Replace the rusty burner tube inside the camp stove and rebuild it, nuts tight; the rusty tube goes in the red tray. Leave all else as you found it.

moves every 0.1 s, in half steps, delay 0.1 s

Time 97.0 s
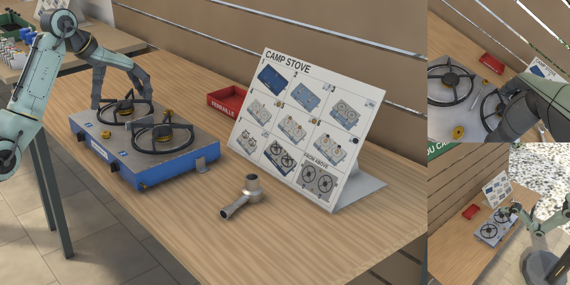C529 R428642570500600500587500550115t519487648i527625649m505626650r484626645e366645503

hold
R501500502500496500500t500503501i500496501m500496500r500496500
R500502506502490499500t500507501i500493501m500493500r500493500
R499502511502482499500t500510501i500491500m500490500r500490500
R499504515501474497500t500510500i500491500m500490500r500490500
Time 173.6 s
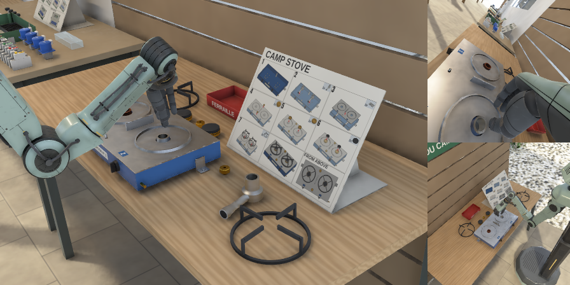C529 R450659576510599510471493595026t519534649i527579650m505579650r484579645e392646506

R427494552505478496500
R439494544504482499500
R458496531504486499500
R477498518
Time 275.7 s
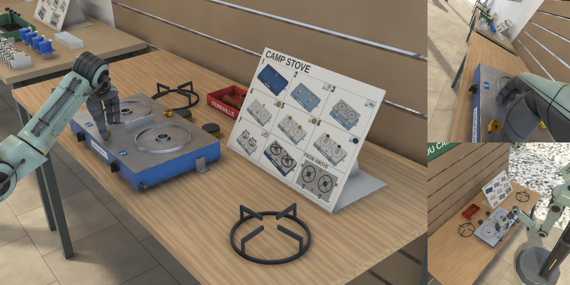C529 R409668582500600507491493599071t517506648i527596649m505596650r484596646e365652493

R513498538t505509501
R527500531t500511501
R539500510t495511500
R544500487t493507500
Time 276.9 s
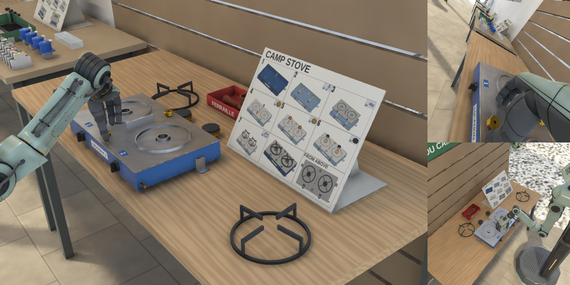C529 R412668579500600507491493599066t517511648i527596649m505596650r484596646e365652492

Rt502505500
hold
R491498505t501504500
R478500516t501504500
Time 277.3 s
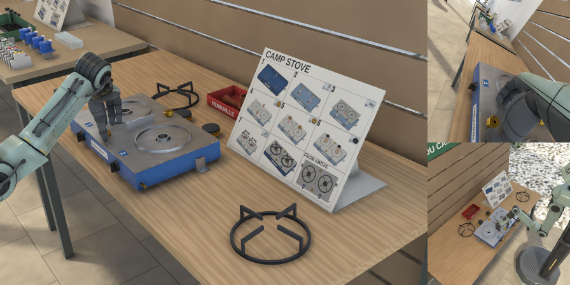C529 R412668579500600507491493599064t519513648i527596649m505596650r484596646e365652492

R475500527t502506500
R483498537t502509500
R499498540t500512500
R519500538t497512500
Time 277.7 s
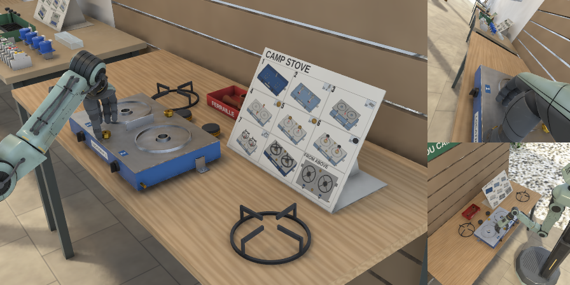C529 R408667585500600507491493599065t523512649i527596649m505596650r484596646e367652495

R535502522t495508500
R544500498t495503500
R534498476t498497500
R517500463t499494500
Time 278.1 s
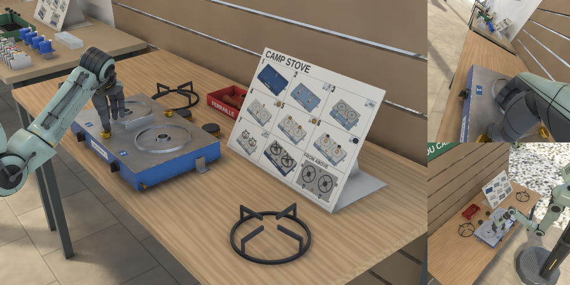C529 R415667587500600507491493599054t519523649i527596649m505596650r484596646e371651498

R495502460t500492500
R474502466t502490500
R463502483t506490501
R456500502t510493501
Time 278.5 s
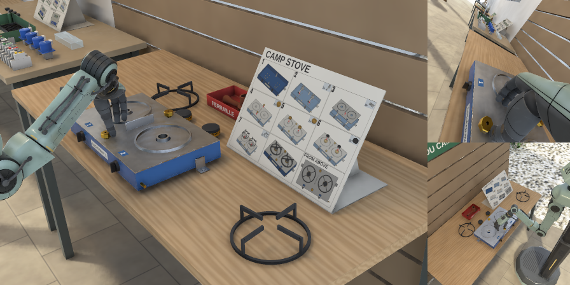C529 R414668580500600507491493599060t511517648i527596649m505596650r484596646e366652493

R463500521t513498501
R478500535t510505500
R501500540t505508500
R520500535501500502500t500509500
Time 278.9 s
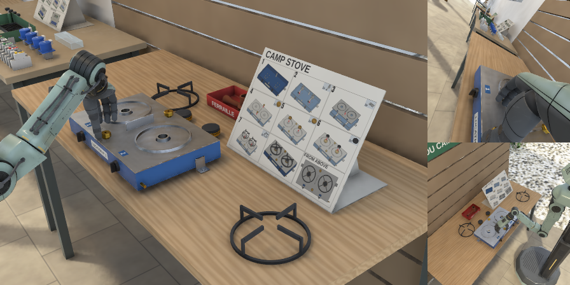C529 R408668585500600507491493599067t525510648i527596649m505596650r484596646e367652495

R532500519t497507500
R539500498t494504500
R540500474t491500500i500497500m500497500r500496500
R530504452t492500500i500493500m500493500r500493500
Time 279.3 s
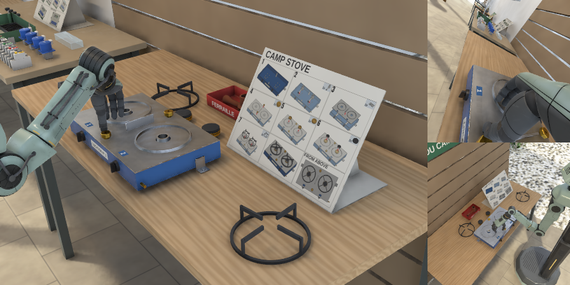C529 R415667588499600507491493599052t527525648i527596649m505596650r484596646e371651498

R509506444t493497501i500490500m500490500r500490500
R473504450t499499501i500489500m500490500r500489500
R463500464497496499500t502506501i500491500m500494500r500494500
R475502475493492498500t506497501i500497500m500495500r500495500
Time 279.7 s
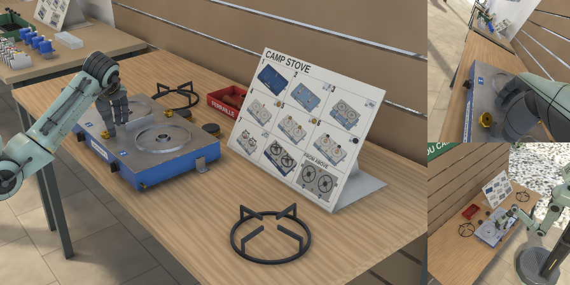C529 R415668578499600507491493599039t513526648i527584650m505585650r484584646e366652492

R488504483489490499500t507500500i500501500m501500500r500496500
R497504486490488501500t503508499i500498500m500499500
R501502489492492501500t502521496i500490498m500495499r500500499
Rt500499500i500500501m500499500r500501500
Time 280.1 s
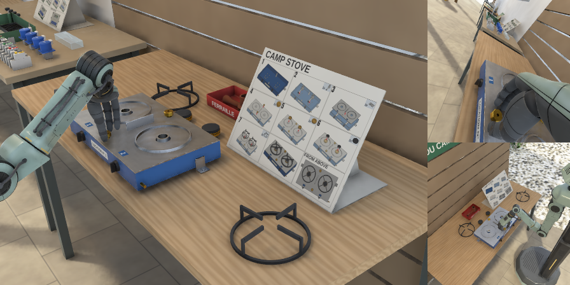C529 R413668574500600501483499599031t520531648i527580649m505582650r484579646e367652494

Rt500495501i500502501m500499500r500501500
Rt500502500i500499500r500497500
Rt501518496i500490497m500495499r500495500
Rt503529491i499484495m500492497
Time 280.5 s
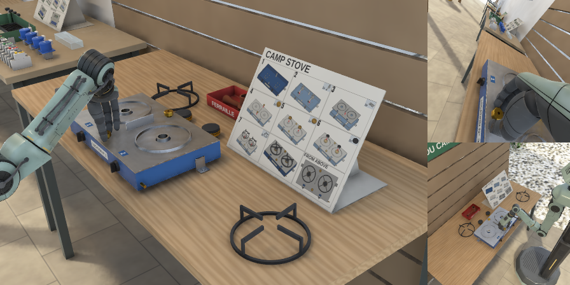C529 R412668573500600500482500598025t520535648i527578650m505580649r484578645e367652494

Rt500495501i500503501m500499501
Rt500501500i500500501m500501500r500498500
Rt501514496i500492498m500497499
Rt503527491i499485495m500493498
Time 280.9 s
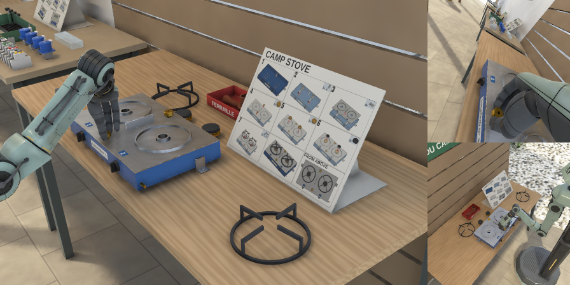C529 R412668573500600500482500598021t520537648i527576650m505578649r484575646e367652494

Rt503528490i499486495m501493498
Rt503528490i499484495m501492498r500499500
Rm501491497r500498500
Rt503528489
hold
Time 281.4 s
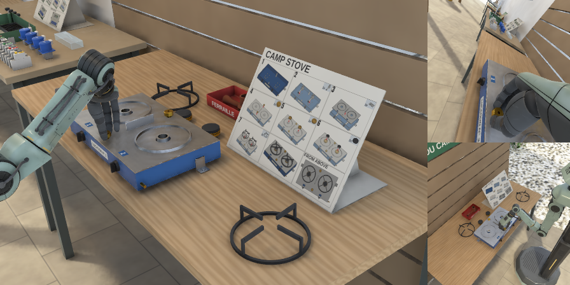C529 R412668573500600500482500598017t520539648i527575649m505576649r484572645e367652494

hold
R501500502500530500500
R501500502500562500500
R501500502502570499500
R503500501501570497500
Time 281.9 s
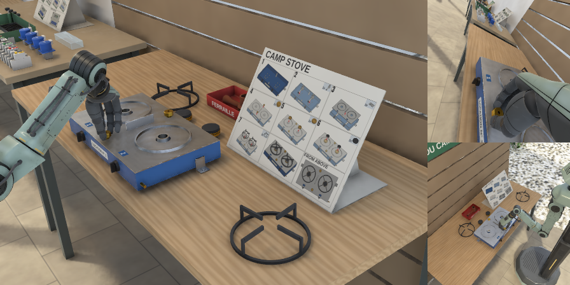C529 R412668573499600500512501599017t518539647i527574649m505577649r484572645e361652488

R504500501499570498500
R506500500500568500500
R506500498500566500500t509528489m500489496
R508500497499568498500
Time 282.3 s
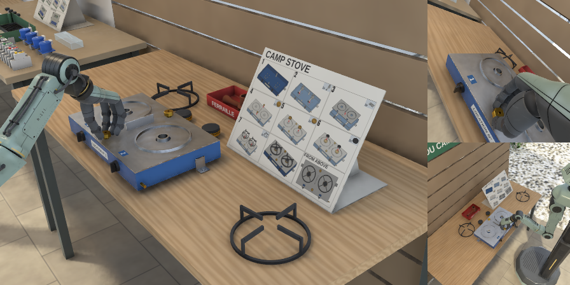C529 R411668574499600500559501581017t514540647i528574649m506578650r484572645e358652483

R509500495499554498500t512528489
R510500491499526498500
hold
Rt505526490m500489496
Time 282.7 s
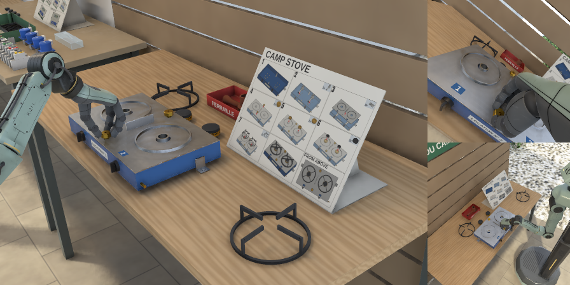C529 R411668575500600501580499560015t518541647i528571649m505579650r484572645e359652483

hold
R508500491t502514496i499494498m500494498
R504498494t501500500i500501500m500499500
R505498496t501500500m500501500r500501500
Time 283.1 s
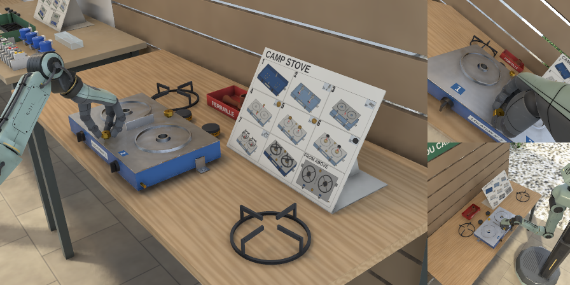C529 R411668575500600501580499560017t517540647i528572649m505580650r484572645e359652483

Rt501500500
R501500497t500501500i500500499m500501500r500502500
Rt500500499i500501500m500502500r500502500
R501490497t499499499i500502500m500503500r500504500
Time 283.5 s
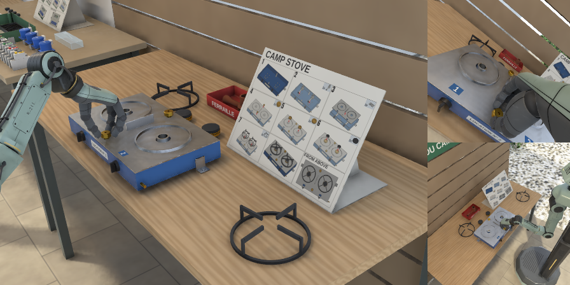C529 R412668574500600500581499559021t518538648i528575649m505581650r484574645e359652484

R501470497t500492500i499508501m500506500r500509500
R508458506500494500500t500495500i499505500m500503500r500506500
R520456521500486500500t501493501i499507500m500504500r500507500
R530468534498478501500t501492501i500507500m500506500r500508500
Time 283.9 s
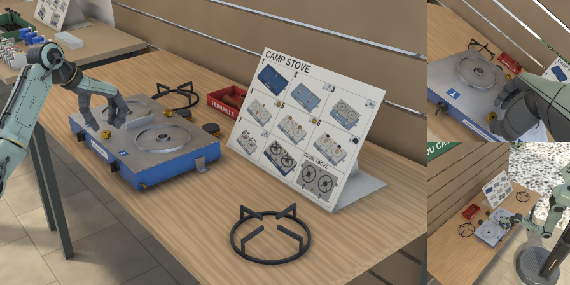C529 R414660576500600501577499563033t518531648i527582650m505586650r484582646e362652490

R542486543498470501500t501489501i500510501m500509500r500510500
R548498549500466500500t501489500i500511500m500510499r500511500
R550500549500464500500t500489500i500511500m500510499r500511500
R548500549500464500500t500489500i500511500m500511500r500511500
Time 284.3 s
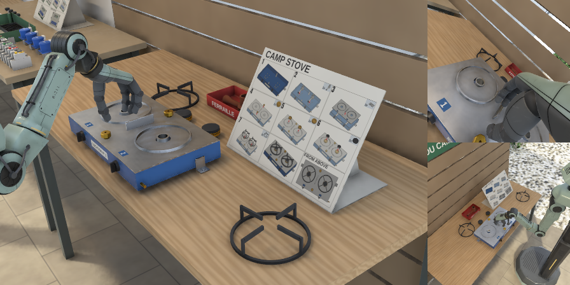C529 R424658587500600499559501581060t519518648i527595650m505598650r484596646e371651502

R549500551502466499500t500492500m500507500
R548500549502466499500t500495500m500502500
R548500549502466499500m500499500
R550500549502466499500
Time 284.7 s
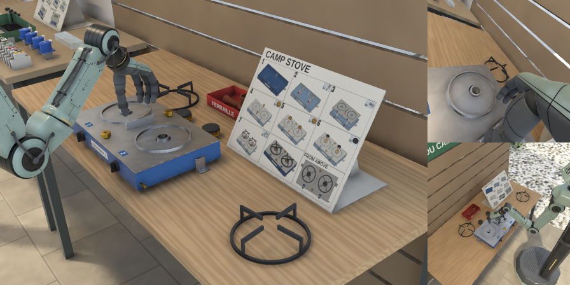C529 R435658598500600499535500594074t519510649i527602650m505604650r484603646e382647513

R548500549502464499500
R548500549502464499500
R549500551502466499500
R549502551503466501500
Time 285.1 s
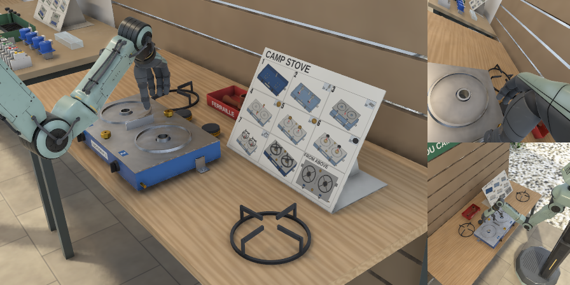C529 R446658609500600500508500600074t519509649i527602650m505603650r484603646e395640524

R548506549500466500500
R547508548500466500500
R544510544502468499500
R539518542502472499500
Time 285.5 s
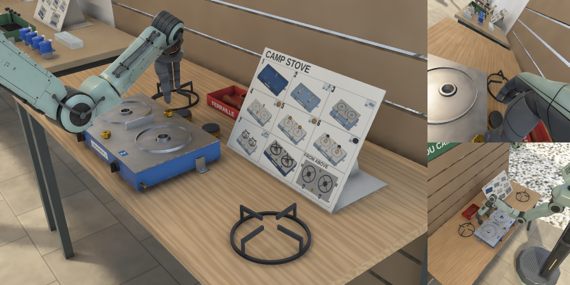C529 R456660620499600499481500598074t519509649i527602650m505603650r484603646e409628534

R533538535502476499500
R526556527502482499500
R516554518502488499500
R510542511501492497500
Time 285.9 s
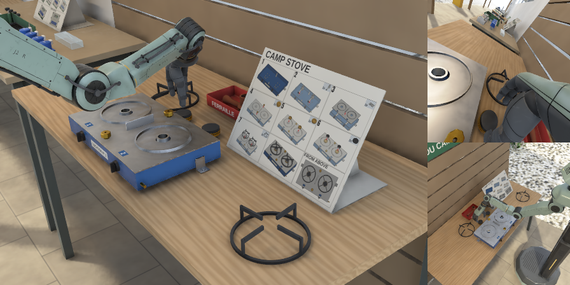C529 R462669626499600500467500594074t519509649i527602650m505603650r484603646e416620540

R504524505
hold
hold
R500500500500500500500
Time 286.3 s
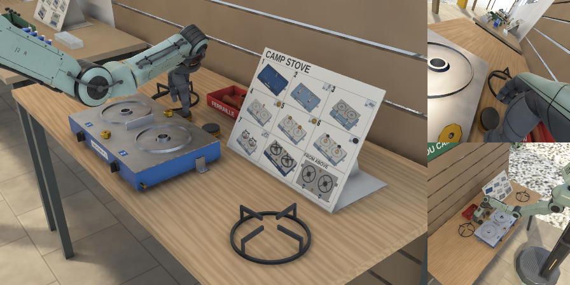C529 R463672627500600500465500594074t519509649i527602650m505603650r484603646e416619541

hold
hold
R500516500
R500532500t500502500i500499500m500498500r500498500
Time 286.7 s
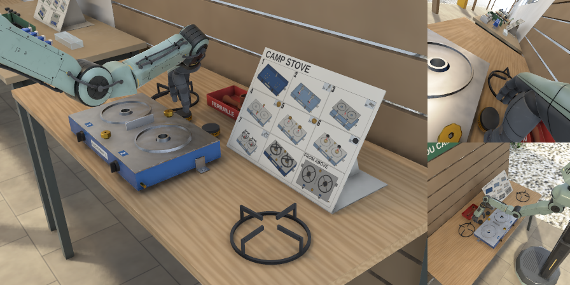C529 R463674627500600500465500594075t519509649i527602650m505603650r484603646e416619541

R501538502t500506500i500495500m500495500r500495500
R501538502t500509500i500492500m500492500r500492500
R500534500t500511500i500490500m500490500r500490500
R500530500t500511500i500490500m500489500r500489500
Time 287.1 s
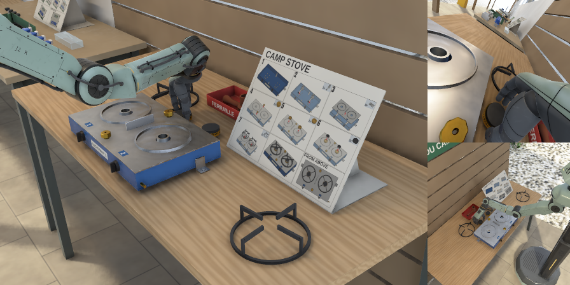C529 R463682627500600500465500594057t519518649i527594650m505595650r484595646e417618541

R500518500t500510500i500489500m500489500r500489500
Rt500498500i500499500m500497500r500495500
Rt501508499i499495499m500500499
R499506498t501518497i499491498m500498498
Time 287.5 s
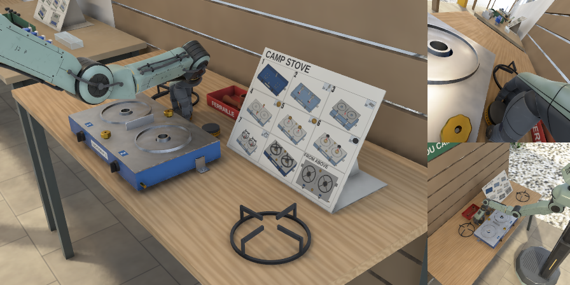C529 R463684627500600500465500594052t519519649i527591650m505590650r484586646e417618541

Rt502526495i499487497m500495498
Rt502524495
R498500501t502525495i500484497m501492499r500498500
R498484501
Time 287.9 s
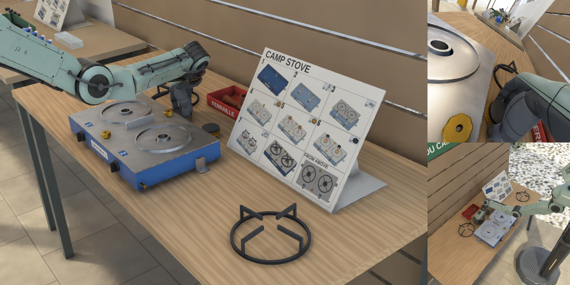C529 R463684627500600500465500594050t519522648i527591650m505590649r484586646e417618541

R497464499
R495438497500502500500
R485422494500506500500
R472428490500510500500
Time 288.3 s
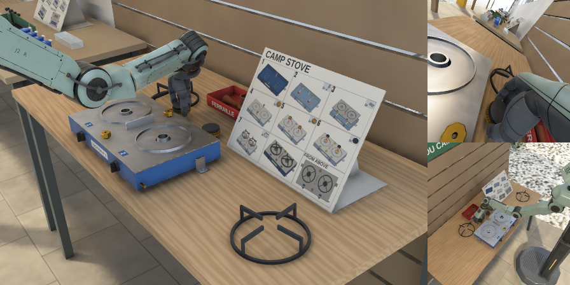C529 R462672627500600500467500595050t520522648i528591650m505590650r484584646e414621540

R460444488500514500500
R451458487499518503500
R439474482499522503500
R429486477498526501500
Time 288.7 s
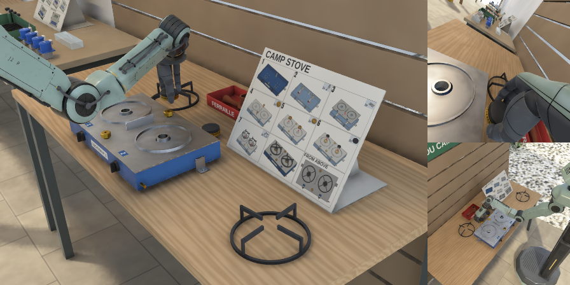C529 R451663623500600501481500598050t520522648i528591650m505590650r484584646e405630534

R419490472498528501500
R411490473500532500500
R413492474500532500500
R420492476498528501500
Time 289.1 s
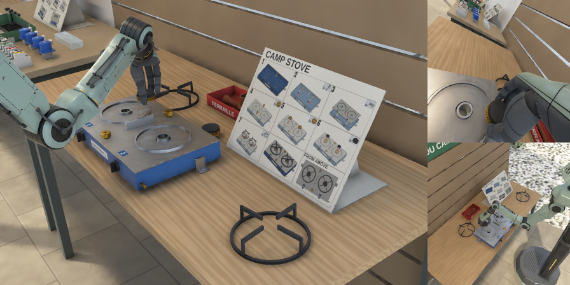C529 R432661617501600501505499600050t520522648i528591650m505590650r484584646e389641525

R439494482499520503500
R461496490501514502500
R481498494
R495498497498502501500
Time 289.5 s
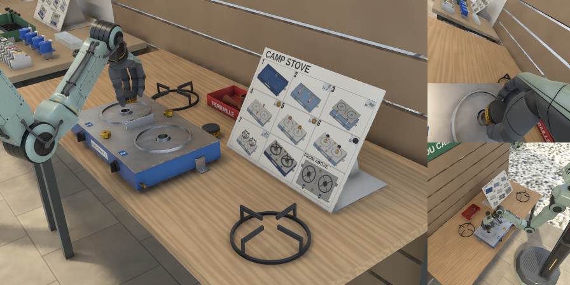C529 R423660614500600501517499599050t520522648i528591650m505590650r484584646e382645520

hold
hold
R494508500
R489516497
